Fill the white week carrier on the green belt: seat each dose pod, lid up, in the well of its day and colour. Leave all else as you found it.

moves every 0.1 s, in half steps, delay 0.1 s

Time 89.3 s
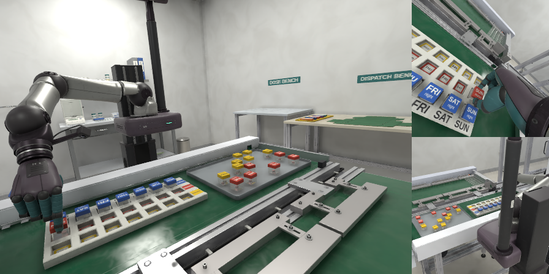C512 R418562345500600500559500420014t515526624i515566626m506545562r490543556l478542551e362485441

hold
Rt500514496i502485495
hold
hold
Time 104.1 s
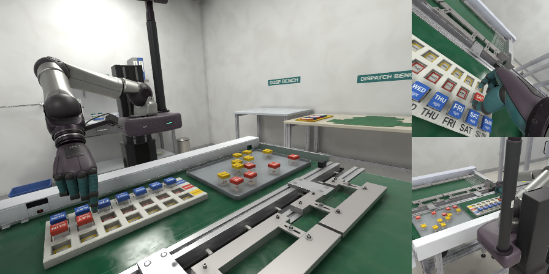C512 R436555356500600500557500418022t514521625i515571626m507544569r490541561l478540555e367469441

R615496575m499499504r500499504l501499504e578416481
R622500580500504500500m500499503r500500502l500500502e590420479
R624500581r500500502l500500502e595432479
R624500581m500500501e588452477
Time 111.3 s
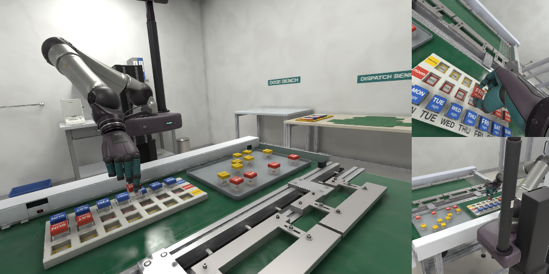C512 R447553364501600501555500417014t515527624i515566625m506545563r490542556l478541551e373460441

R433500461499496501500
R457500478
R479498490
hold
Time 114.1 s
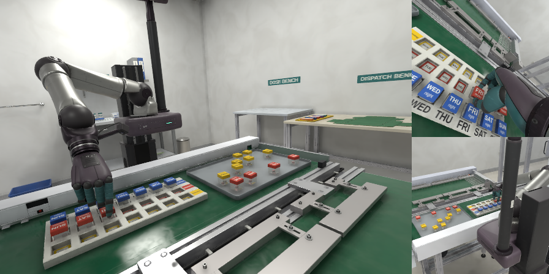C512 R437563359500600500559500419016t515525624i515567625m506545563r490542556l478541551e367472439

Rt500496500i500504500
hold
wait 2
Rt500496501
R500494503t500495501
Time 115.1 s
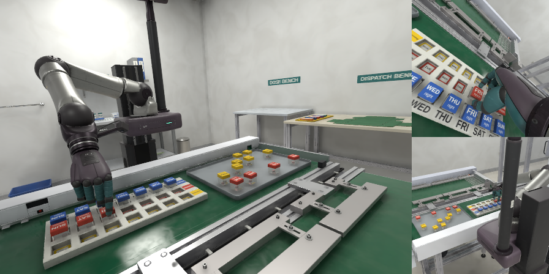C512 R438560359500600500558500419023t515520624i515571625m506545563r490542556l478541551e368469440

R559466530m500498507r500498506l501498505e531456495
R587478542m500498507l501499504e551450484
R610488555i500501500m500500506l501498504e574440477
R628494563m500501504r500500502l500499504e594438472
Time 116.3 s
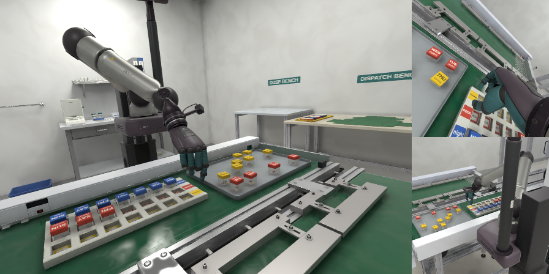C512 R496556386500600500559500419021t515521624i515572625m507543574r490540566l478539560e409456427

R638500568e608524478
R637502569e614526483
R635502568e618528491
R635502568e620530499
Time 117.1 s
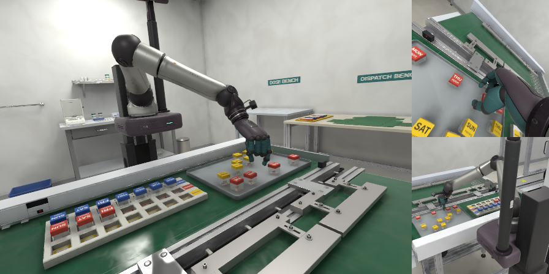C512 R544557409500600500559500419021t515521624i515572625m507543574r490540566l478539560e448465425

R556500530
R531498518
R514498509
hold
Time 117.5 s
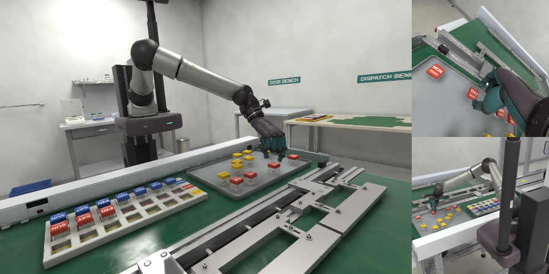C512 R554557414500600500559500419021t515521624i515572625m507543574r490540566l478539560e456467427

hold
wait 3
R494498497
hold
hold
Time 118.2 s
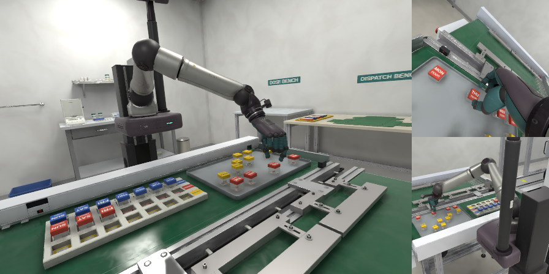C512 R554557413500600500559500419021t515521624i515572625m507543574r490540566l478539560e455467427

hold
hold
R496512501500498500500t500497500i500503500
R496526501
R496534501
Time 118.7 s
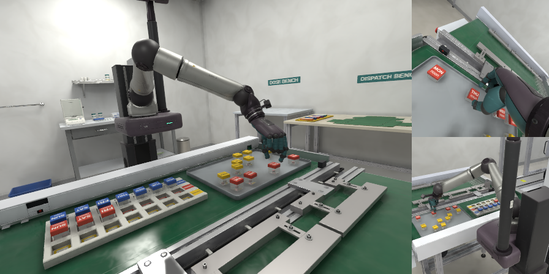C512 R554559414500600500560500420024t515520624i515575625m506543574r490540566l478539560e456468427

R497530500
R499518501e503518494
R499508501
hold
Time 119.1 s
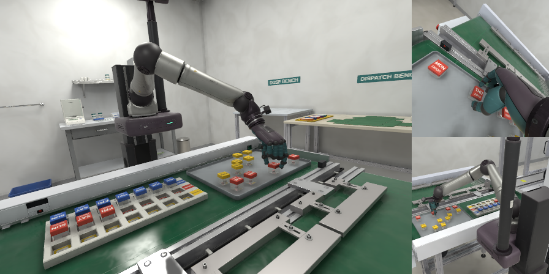C512 R554563414500600500560500420025t515519624i515575625m506543574r490540566l478539560e456471426

hold
hold
Rt500506500i500495500
hold
Rt500506500i500495500
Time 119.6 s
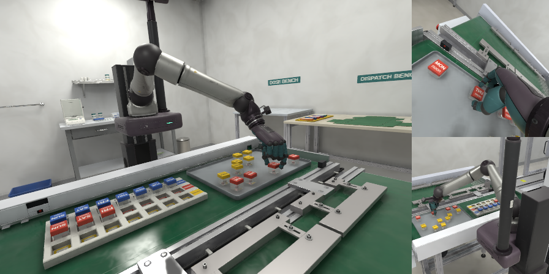C512 R554564414500600500560500420019t515523624i515572625m507543574r490540566l478539560e456471426

Rt500505500i500495500
Rt500504500i500495500
Rt500501500i500498500
Rt501505499i501495499m500500499l501500499
Rt501510497i502490497m500500497r500500497l501500498
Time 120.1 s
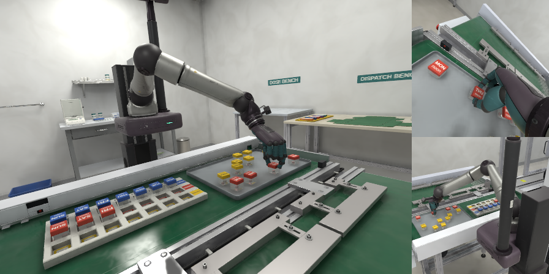C512 R554564414500600500560500420014t515526625i515568626m507543574r490540566l478539560e456471426

R497496500t501514496i502486496l501500497
R497490500m500500497r500500497
R497480500t501514496m500500497r500500497l501500498
R497468500m500500497l501500498
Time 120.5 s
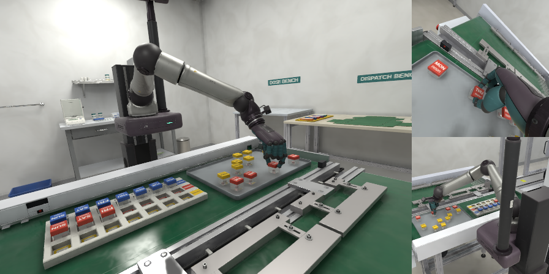C512 R554562414500600500560500420013t515528624i516567625m507544570r490540562l479539556e456470426

R494458500m500500497r500500497l500500498
R487454495
R475458491i501486497m500500497r500501497l500500498
R451468480e451476492
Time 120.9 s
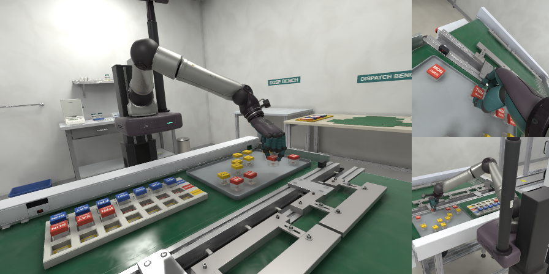C512 R552555413500600500560500420013t515528624i515568625m507544567r490540559l479540554e453465427

R426478468i502486496m500500497r500501498l500501498e430476487
R397486455e408474485
R376492444e391472487
R363498440501502501500m500501499r500501499l500501499e383472492
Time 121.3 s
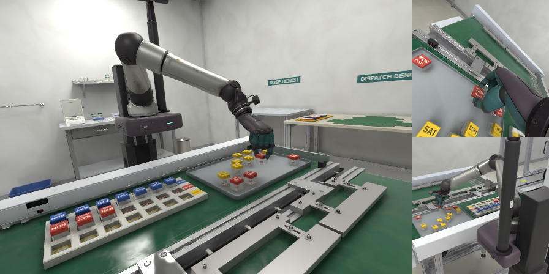C512 R537552406500600500560499420013t515528624i515567625m507544564r490541557l478541552e438460424

R357500437e381474499
R357500437e380476506
R356500438r499502499e384478514
R357500439500502500500e388480521
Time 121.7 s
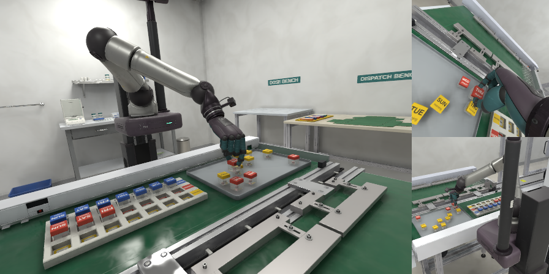C512 R512553395500600500559500419013t515528624i515567625m507545563r490542556l478541551e417456425

R359500438e393482527
R359500438e397486531
R359500438e403488534
R359500438e408492537
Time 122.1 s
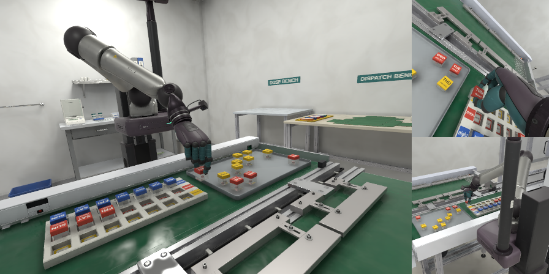C512 R487553384500600500559500419013t515528624i515567625m507545563r489543556l478541551e399453431

R359502438500502500500e414498537
R359502438e413510536
R363500440e411522534
R378500447e418530530
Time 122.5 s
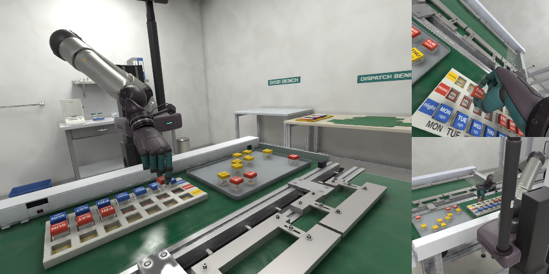C512 R463553373500600500558500418013t515528624i515567625m507545563r489543556l478541551e383454437

R397500455e430536525
R426500468500500500500e449532518
R451498480e467522512
R475498491500502500500e481512507
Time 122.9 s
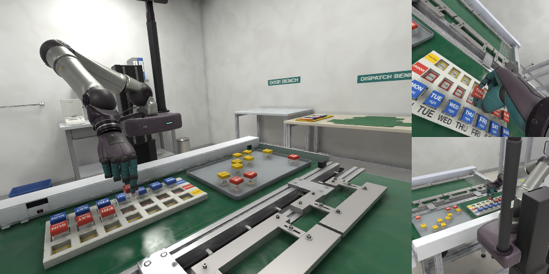C512 R448554366500600500558500418013t515528624i515567625m507545563r489543556l478541551e373460441

Re491506503
hold
hold
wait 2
R501498504
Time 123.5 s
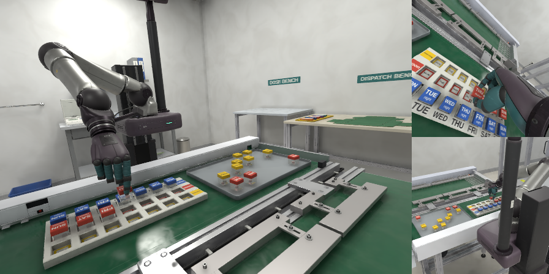C512 R446553365500600500557500418013t515528624i515567625m507545563r489543556l478541551e372460441

R503498506
hold
hold
hold
R500512503500498500500
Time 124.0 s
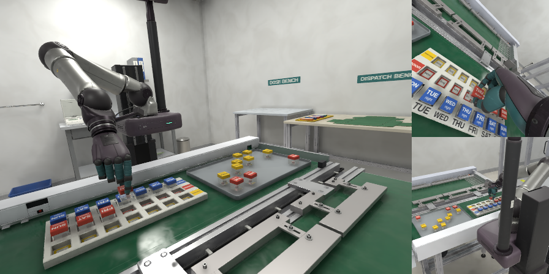C512 R447553366500600500557500418013t515528624i515567625m507545563r489543556l478541551e372460441

R500526503500496500500
R500536503
R499536501
R499530501
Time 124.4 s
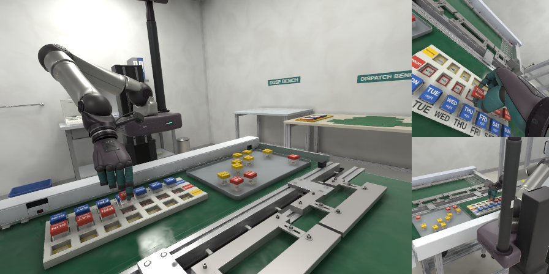C512 R447559366500600501558500419013t515528624i515567625m507545563r489543556l478541551e373463439

R500524503
R500520503
R500516503
hold
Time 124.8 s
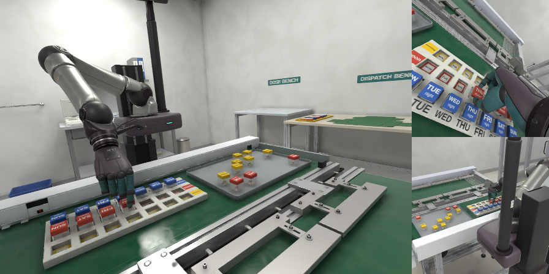C512 R447563365500600501559500419013t515528624i515567625m507545563r489543556l478541551e374464438

hold
hold
Rt501507499i501493499
Rt500501500i500500501
Rt500498500i500502500
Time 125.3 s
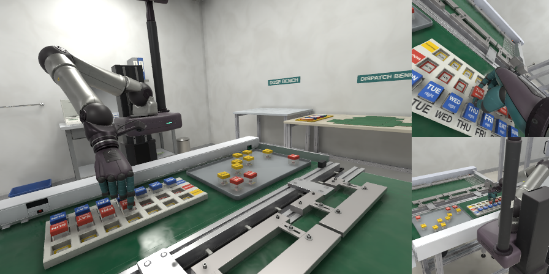C512 R447563365500600500558500419015t515527624i515568626m507545563r489543556l478541551e374464438

Rt500497500i500503500
Ri500502499
hold
Rt500497500
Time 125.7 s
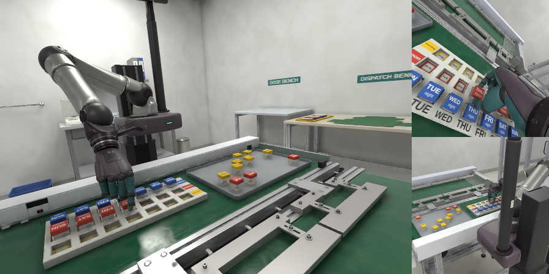C512 R447564365500600501558500419017t515526624i515571625m507545563r489543556l478541551e374464438

hold
R500494503t500496500
R500484503
R504470504t500496500
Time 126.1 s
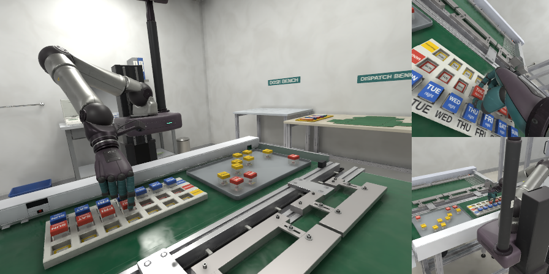C512 R447563365500600501558501419019t515524624i515571625m507545563r489543556l478541551e374464438

R515460508499498499500m500500501
R535460517m500499505r500499502l501499504e511478503
R560468526500496500500t500500501m500500506r500498506l500499503e530472494
R590478537i500501501m500500506r500499504l501498506e557466482
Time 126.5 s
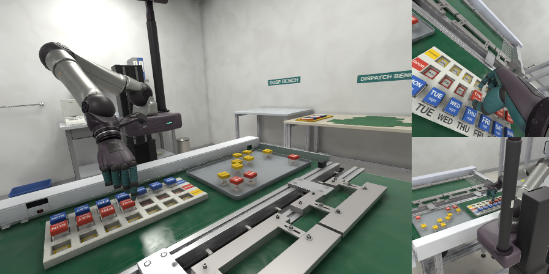C512 R452557367501600500559500420021t515522624i515571625m507544567r490542558l478541554e376460439

R616488547500496500500m500500506r500499506e580464471
R633496553499496501500r500499505l501499504e592470466
R640500558499496501500r500498503e596484462
R643502558500496500500m499500501r500500502e595498460
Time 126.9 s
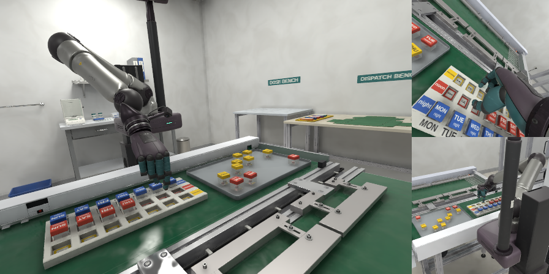C512 R473556376500600500561500421021t515522625i515572626m507544573r490540565l479539559e390455433

R641502556500496500500r500500501e593506462
R641502556499496499500m500500501e597514463
R641502556499496499500e600520466
R643504558500496500500e604524470
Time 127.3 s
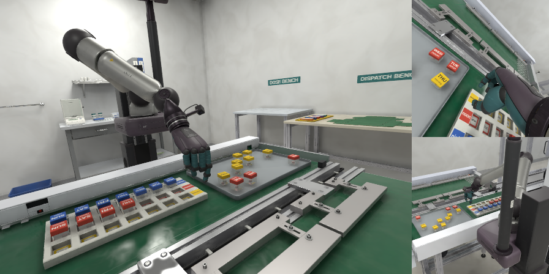C512 R498556385500600500563500423021t515522625i515572626m506544574r490540566l479539559e407456426

R643502558500496500500e608528475
R631502555500496500500
R613502547499496499500
R587502536499496499500
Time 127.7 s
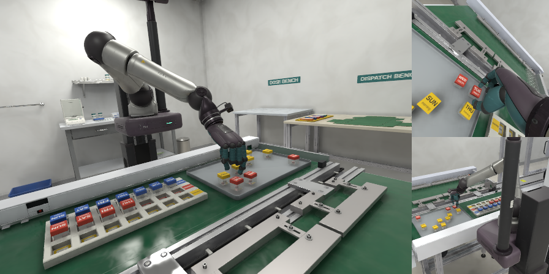C512 R522557394500600500565500424021t515522625i515572626m506544574r490540566l479539559e425461423

R560502526
R535500517500498500500
hold
hold
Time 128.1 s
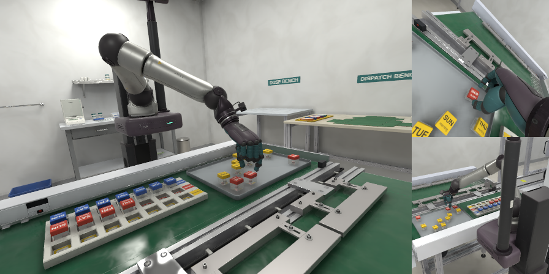C512 R530557397500600500566500425021t515522625i515572626m506544574r490540566l479539559e433462423

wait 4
R497498500
hold
hold
R497512500500498500500t500497500i500503500
R497526500499496499500e499524490
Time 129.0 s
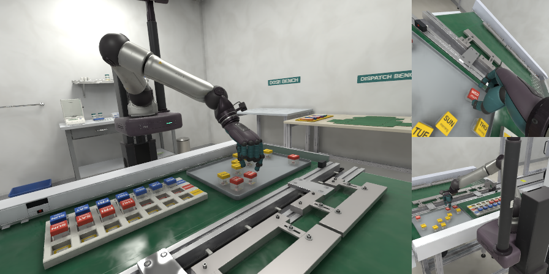C512 R530558397500600500566500425022t515521625i515573626m506544574r490540566l479539559e433462423

R497534500
R497530500
R499518501
hold
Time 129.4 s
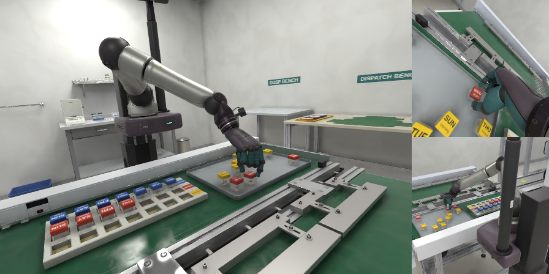C512 R530563397500600500567500426025t515519625i515575626m506544574r490540566l479539559e433466421

hold
hold
Rt500506500i500494500
hold
Rt500506500i500493500
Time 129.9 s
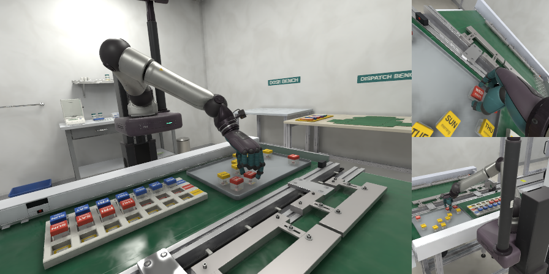C512 R530564397500600500568500426021t515522625i515572626m506544574r490540566l479539559e433466421

Rt500505500i500493500
Rt500505500i500493500
Rt500504499i500495499
Rt501509498i501490497m500500498r500500498l500501498
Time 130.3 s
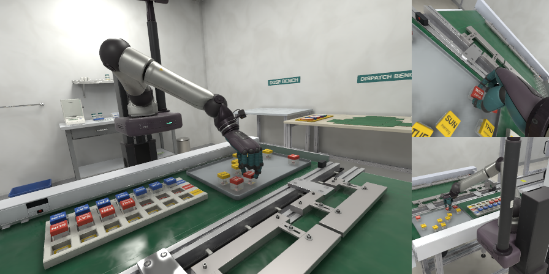C512 R530563397500600500567500426015t515525625i515567627m506544574r490540566l479539559e433466421

Rt501515496i502486495m500500497r500500497l501500497
Ri502486495m500500497r500500497l501500497
R499492501t501517495i502484495m500500497r500500497l501501498
R499482501m500500497r500500497l501501498
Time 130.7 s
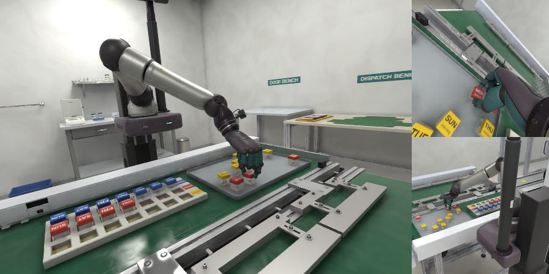C512 R530563397500600500567500426013t515526624i515566625m507544570r490540561l479540556e433466421

R499466501m500500497l500500498
R497456500m500500497r500501497l500500498
R487454498
R475458494500502500500t501516496m500500497r500501497l500501498
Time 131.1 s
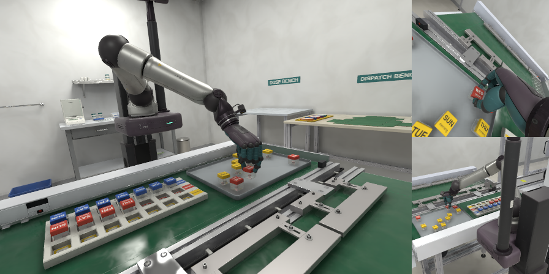C512 R530557397500600500567499426013t515526624i515566625m507544567r490541559l479540553e431462423

R450468484501504501500e453478506
R423478474m500500497r500501498l500501498
R392488464500506500500
R368494457e398476517
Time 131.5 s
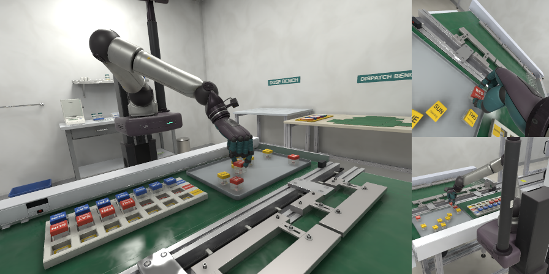C512 R518553393500600500566500425013t515526624i515566625m507544564r490542556l478541551e421457424

R354500453500506500500m500501499r499501499e390480524
R351500450500506500500e392484528
R351502450501506501500e397484534
R350502452501506501500e401486538
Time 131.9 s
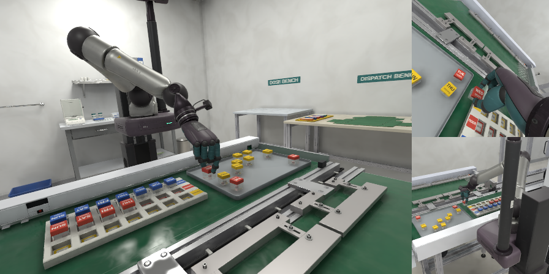C512 R493553384500600500563500422014t515526624i515566625m507545563r489542556l478541551e402454429

R350502452500506500500e404492541
R354502453500506500500e408498540
R370500458500506500500e420504537
R392500464
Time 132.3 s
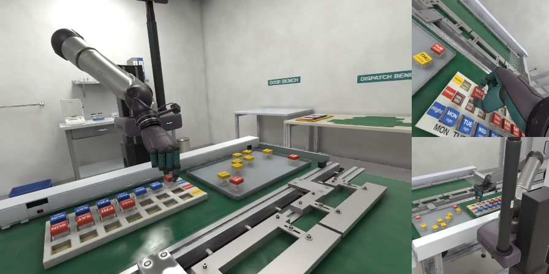C512 R467553376500600500560500420014t515526624i515566625m507545563r489542556l478541551e386453436

R423500477500504500500
R451500486
R475500494
hold
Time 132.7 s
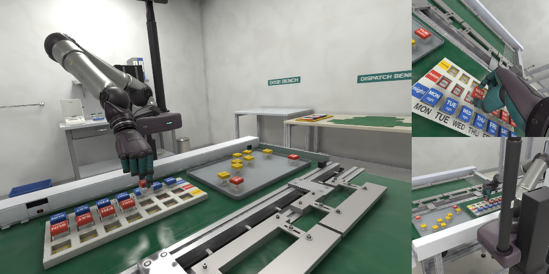C512 R456554372500600500559500419014t515526624i515566625m507545563r489542556l478541551e379454440

hold
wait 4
R501498504
hold
hold
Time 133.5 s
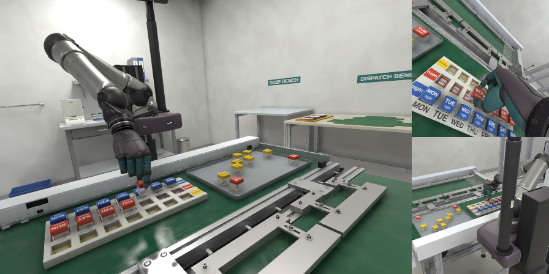C512 R456553372500600500559500419014t515526624i515566625m507545563r489542556l478541551e379454440

hold
R501512501
R501526501
R501534501500498500500
R499534501e500522486
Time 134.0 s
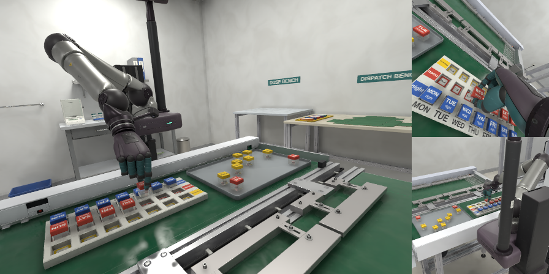C512 R457556372500600500559500419014t515526624i515566625m507545563r489542556l478541551e381455438

R499530501
R500526503
R500520503
R500514503
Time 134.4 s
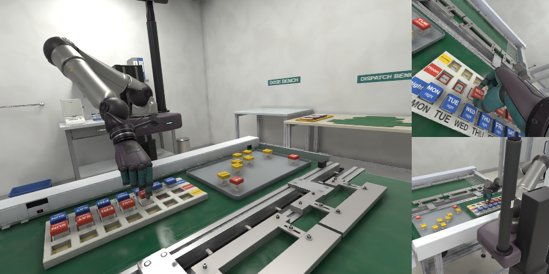C512 R456562372500600500559500419014t515526624i515566625m507545563r489542556l478541551e381458436

R500508503
hold
hold
hold
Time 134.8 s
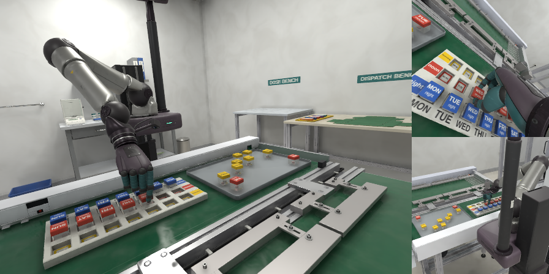C512 R456563372500600500559500419014t514526624i515566625m507545563r489542556l478541551e381459436

Rt500508498i501492498
Rt501500500i500499500
Rt500498500i500502500
Rt500496500i500504500
Rt500496500i500504500
hold
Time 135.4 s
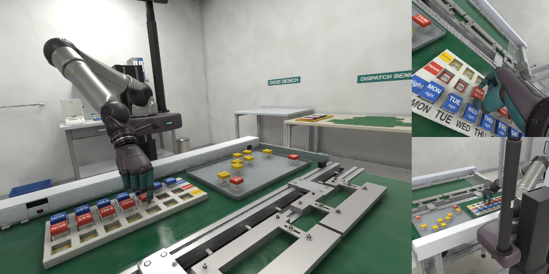C512 R456563372500600500559500420018t514525624i515570626m507545563r489542556l478541551e381459436

Rt500495500
hold
R499494501t500494501
R499484501t500493501
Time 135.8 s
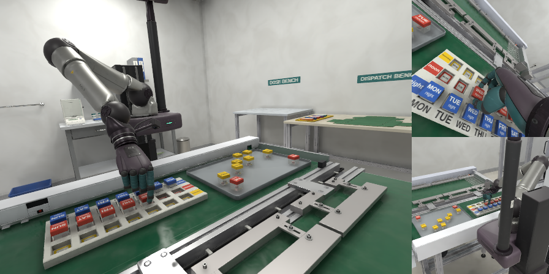C512 R456563372500600500559500420019t514524624i515571626m507545563r489542556l478541551e381459436

R506472503
R517462506t500497500
R538460514500498500500t500502500m500499504r500500503l500500502
R563466520500496500500t500503500m500499506r500499503l500499503e531482492
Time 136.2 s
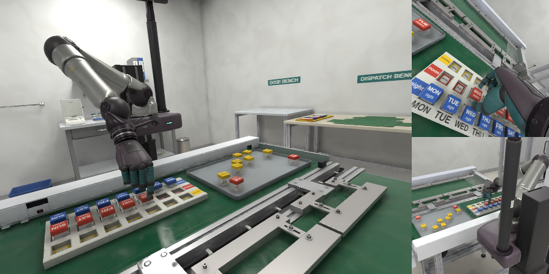C512 R458559372500600500559500420025t514518625i515571626m507545563r489542556l478541551e382455437

R593478528500496500500m500500506r501498507l501498506e552490479
R621490535500496500500t500502500m499500506r500500504e573498464
R640498541500496500500m499500502r500500503l500500503e589506457
R650502542499496499500m500500502r500500502l500500502e597514455
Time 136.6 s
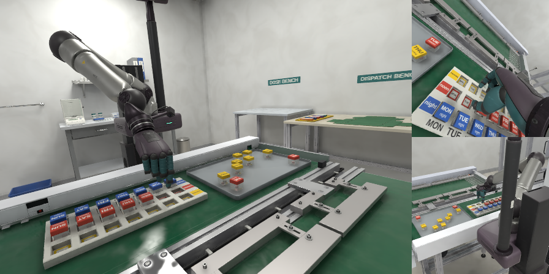C512 R478555378500600501562501421021t514521625i515572626m506544571r490541562l478540557e393454432

R652504544499496499500m500500502r500500502e603520458
R649504544499496499500r500500502e609526461
R639506542500496500500m500500502l501500501e604528468
R622504536500496500500m500500502r500499501e593526476
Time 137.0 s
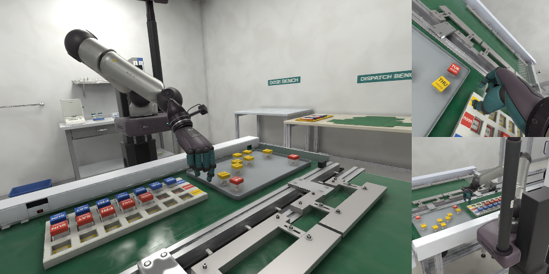C512 R501556384500600500563500422021t515522625i515572626m506544573r490541565l478539559e412458425

R594504530500496500500r500499501e573522484
R563502520e551516490
R536500512499498499500e531510495
Re514506498
